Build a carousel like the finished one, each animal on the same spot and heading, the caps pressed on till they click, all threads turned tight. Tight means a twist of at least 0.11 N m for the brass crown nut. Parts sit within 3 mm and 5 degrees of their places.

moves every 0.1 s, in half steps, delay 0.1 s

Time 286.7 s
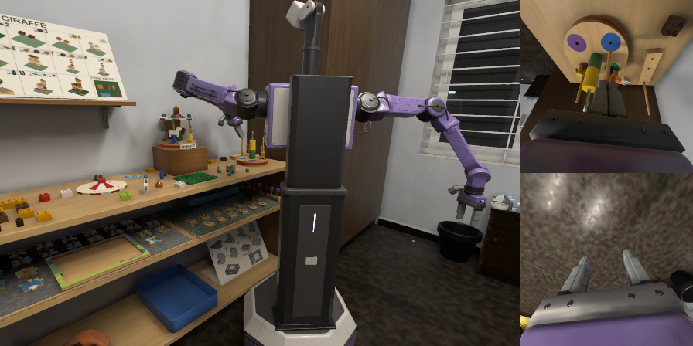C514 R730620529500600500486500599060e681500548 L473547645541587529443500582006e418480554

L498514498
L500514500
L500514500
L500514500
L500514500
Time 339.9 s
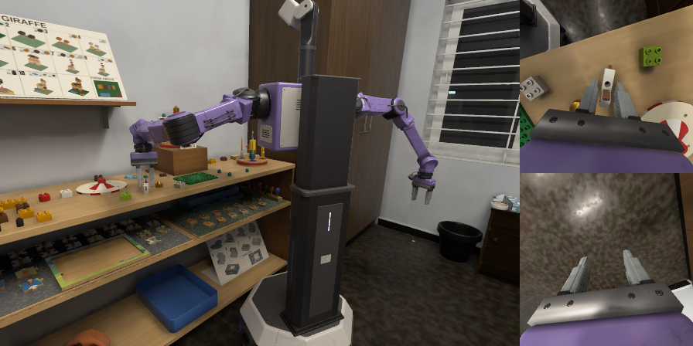C514 R715620592500600500452500588060e662500593 L390581502510596473407500464018e441519455

hold
L500486500e502504500
L500464500
L513442518504508501500
L535432545510518502500
L561434578517532503500
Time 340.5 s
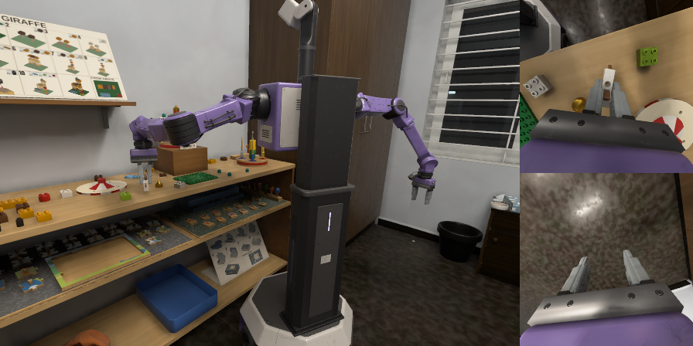C514 R715620592500600500452500588060e662500593 L391575503509596474406500466018e442518455

L581444605521542505500e502502500
L594454621523550503500e491510509
L599460628525552502500
L601462630522554499500
L603462630520554497500
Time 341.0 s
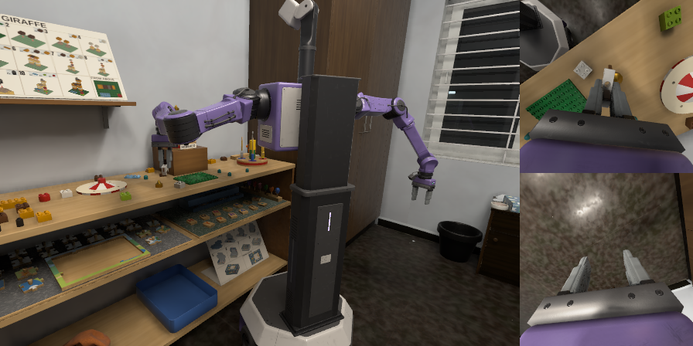C514 R715621592500600500452500588060e662500593 L408564525500599486400499496018e439518456

L605462629518554497500
L607462629515554496500
L607462629512554496500
L607462629509554494500
L607462627506554497500
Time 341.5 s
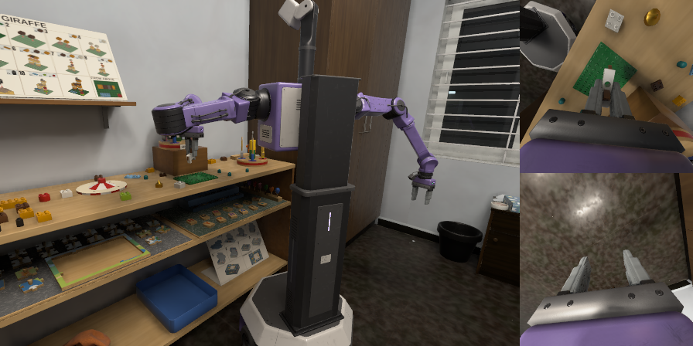C514 R715620592500600500452500588060e662500593 L429556552499600497406500533018e423509473

L607462627504554497500
L607460625502554498500
L607460625500554500500
L607460625498554502500
L605460627497554505500
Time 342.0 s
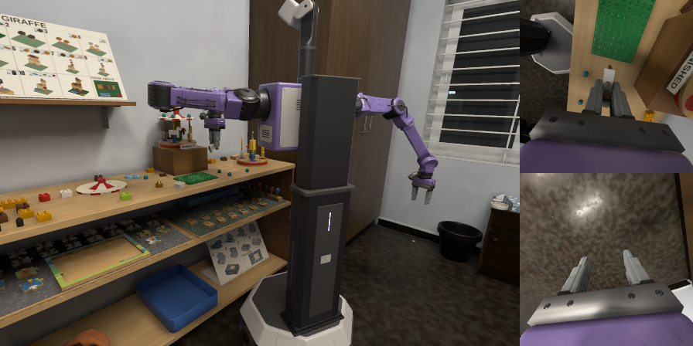C514 R715620592500600500452500588060e662500593 L450548577498600498425500566018e413488507

L605460627495554507500
L605460627493554509500e565434680
L605462627494554513500e582448671
L603462628494554515500e598462663
L603460628495554519500e612468648
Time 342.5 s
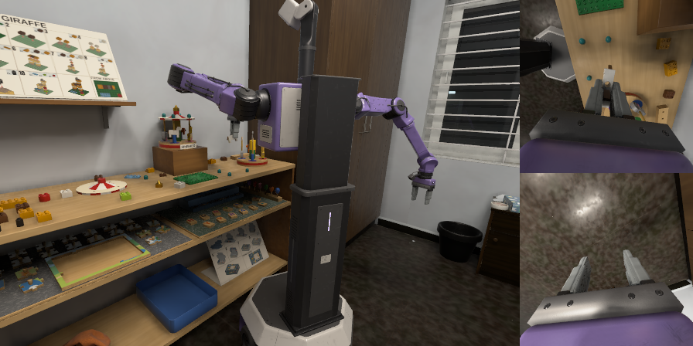C514 R715621592500600500452500588060e662500594 L468541600491599495451500587018e422475537

L601460628495554521500e627476636
L596472619496552523500e628490620
L583498604497546523500e617510601
L561526578499534518500
L534546547
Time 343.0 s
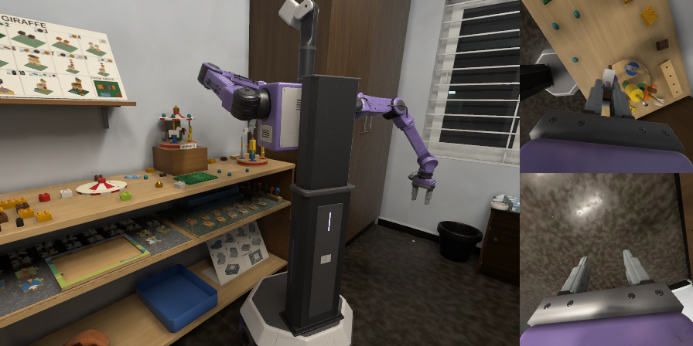C514 R715621592500600500452500588060e662500593 L489535626474596496488501599018e449472568

L512546522
L501532508
hold
hold
hold
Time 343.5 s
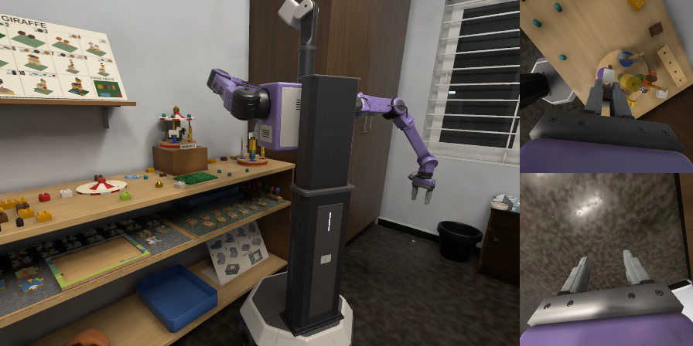C514 R715620592500600500452500588060e662500593 L492542630471596498494500600018e452475571

hold
hold
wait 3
L500502500
L498506500
L498508500500502500500
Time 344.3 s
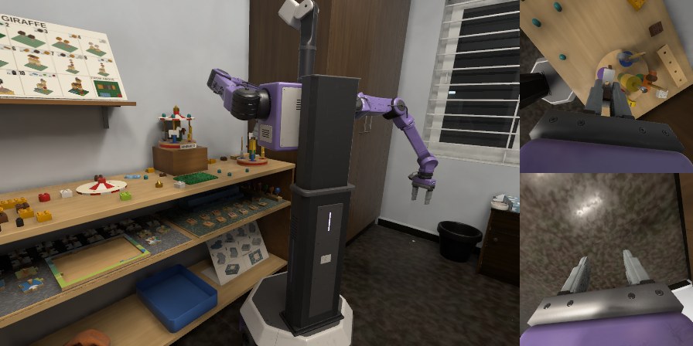C514 R715621592500600500452500588060e662500593 L492542630471596498494500600018e452476571

L498510500
L498510500
L498512500
L498512500
L500512500
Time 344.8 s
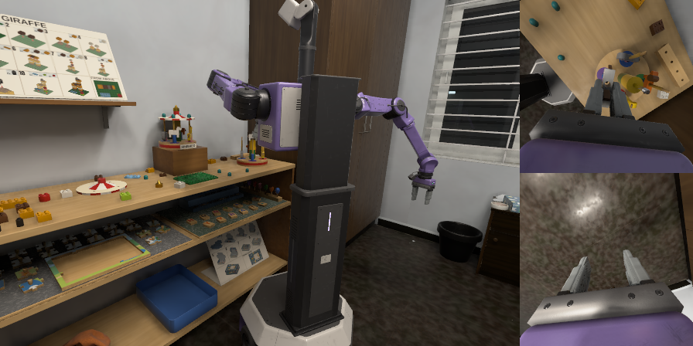C514 R715621592500600500452500588060e662500593 L492545631471596498495500600018e452477571

L500510498
hold
hold
hold
hold
L500518500
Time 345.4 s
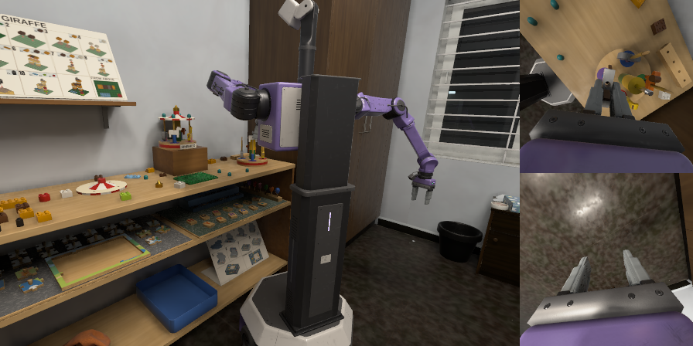C514 R715620592500600500452500588060e662500593 L492546630470596498495500600018e451477571

L500538500e497526507
L500564500e498538510
L500580502e498548512
L498584500e498550512
L498582498
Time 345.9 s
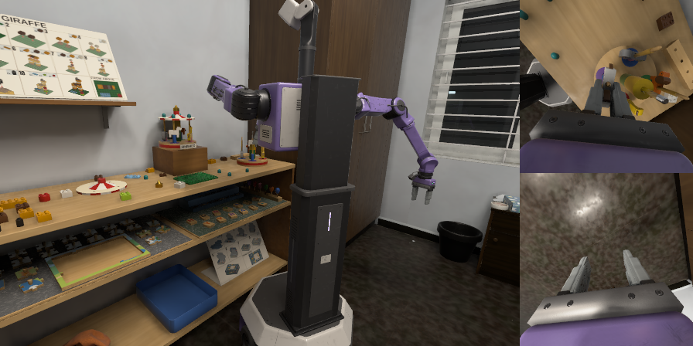C514 R716621592500600501452500588060e662500593 L493555631471596499495500600019e451483573

L492578499
L494550503
L498526500
L497516496500498500510
hold
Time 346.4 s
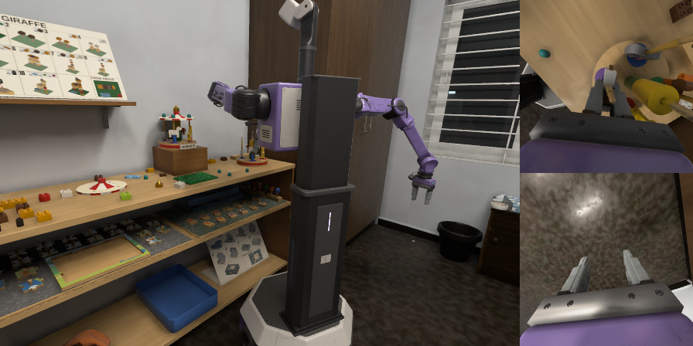C514 R715621592500600500452500588060e662501594 L492566630471596498494500600018e452489574

L498502500
hold
hold
hold
hold
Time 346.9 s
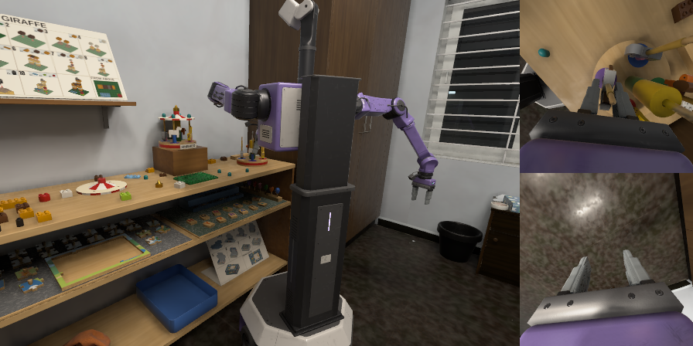C514 R715621592500600500452500588060e662501594 L492567630471596498494500600028e451489574

hold
hold
hold
hold
L500478500
L500452500
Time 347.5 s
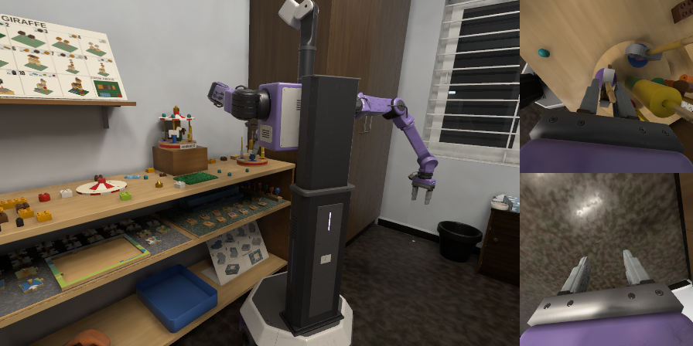C514 R715620592500600500452500588060e662501594 L492567630471596498494500600028e452489574

L500414500e496456488
L495388495500502500500e489446480
L476380475501504492500
L451390449501508484500
L423426419502512475500
